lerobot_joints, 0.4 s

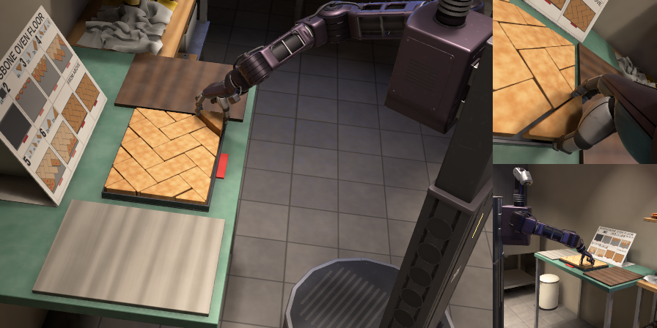R joints 73 -6 -98 74 37 -73 84, 513 178 848, 1 0 -100, 99 15 1, 64, tips 13 3 105, 22 79 106, 3 80 105, -9 36 47, -18 35 43. Torso joints 662. Base. Camera -333 1255 1876, 42 -63 -65, -78 -62 8
{"j1.pos": 72.5, "j2.pos": -6.5, "j3.pos": -97.8, "j4.pos": 74.1, "j5.pos": 36.7, "j6.pos": -72.8, "j7.pos": 83.7, "grip.pos": 79, "thumb_x.pos": 12.9, "thumb_y.pos": 3.4, "thumb_z.pos": 104.9, "index_x.pos": 21.7, "index_y.pos": 78.7, "index_z.pos": 105.8, "middle_x.pos": 3.4, "middle_y.pos": 80.3, "middle_z.pos": 105.5, "ring_x.pos": -8.9, "ring_y.pos": 36.0, "ring_z.pos": 46.8, "little_x.pos": -18.5, "little_y.pos": 34.8, "little_z.pos": 43.1, "t1.pos": 662.4, "forward.pos": 0.0, "left.pos": 0.0, "turn_left.pos": 0.0}

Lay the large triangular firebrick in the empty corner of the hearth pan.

{"j1.pos": 71.6, "j2.pos": -6.4, "j3.pos": -98.9, "j4.pos": 74.6, "j5.pos": 33.5, "j6.pos": -72.3, "j7.pos": 85.7, "grip.pos": 60, "thumb_x.pos": 13.1, "thumb_y.pos": 16.4, "thumb_z.pos": 104.8, "index_x.pos": 19.8, "index_y.pos": 73.5, "index_z.pos": 105.9, "middle_x.pos": 5.4, "middle_y.pos": 73.4, "middle_z.pos": 105.3, "ring_x.pos": -9.1, "ring_y.pos": 36.2, "ring_z.pos": 46.4, "little_x.pos": -18.1, "little_y.pos": 34.8, "little_z.pos": 43.3, "t1.pos": 662.5, "forward.pos": 0.1, "left.pos": 0.0, "turn_left.pos": 0.0}
